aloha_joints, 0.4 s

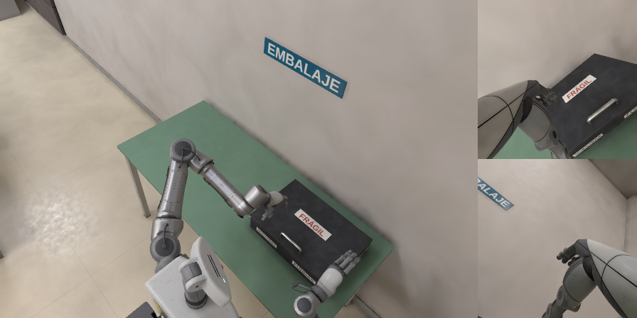R joints 39 66 -64 139 -43 -85 96, 577 -234 344, 91 -7 -41, 41 -3 91, 104, tips 9 -10 133, 25 113 135, 7 113 135, -12 113 131. L joints 99 65 -93 134 58 -69 94, 585 125 290, 0 0 -100, -100 10 0, 104, tips 9 10 133, 25 -112 135, 7 -112 135, -11 -113 132. Torso joints 729. Base. Camera -144 -363 1603, 47 47 -75, 72 -69 2
[1.720, 1.143, -1.624, 2.346, 1.010, -1.209, 1.640, 1.00, 0.009, 0.010, 0.133, 0.025, -0.112, 0.135, 0.007, -0.112, 0.135, -0.011, -0.113, 0.132, 0.681, 1.156, -1.124, 2.423, -0.753, -1.475, 1.675, 1.00, 0.009, -0.010, 0.133, 0.025, 0.113, 0.135, 0.007, 0.113, 0.135, -0.012, 0.113, 0.131, 0.729, 0.000, 0.000, 0.000]

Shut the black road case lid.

done
